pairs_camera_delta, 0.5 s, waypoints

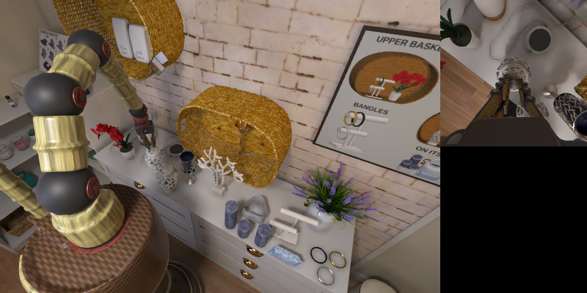R -413 -12 1249, -3 62 79, 98 -14 15, 19. Base. Camera 1113, 0 -71 -70

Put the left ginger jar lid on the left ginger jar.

position x=-3 y=-4 z=+8 rotation rx=-6.5 ry=+1.2 rz=-1.3 grip=-7 | base forward=+0 left=+0 turn_left=+0.0
